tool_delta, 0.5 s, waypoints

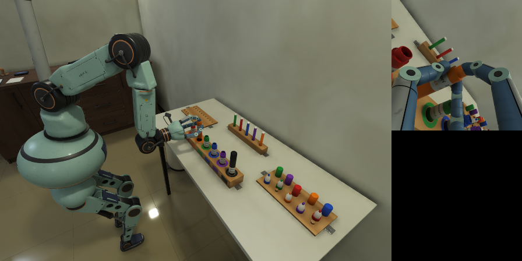R 2 470 724, 87 -3 49, 41 -50 -76, 20, tips 0 -20 147, 12 7 145, -17 10 146. Base. Camera 609, -1 58 82, 100 2 0

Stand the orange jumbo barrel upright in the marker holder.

R478486500501498499485t500509496i499499499m508490495 B500500500
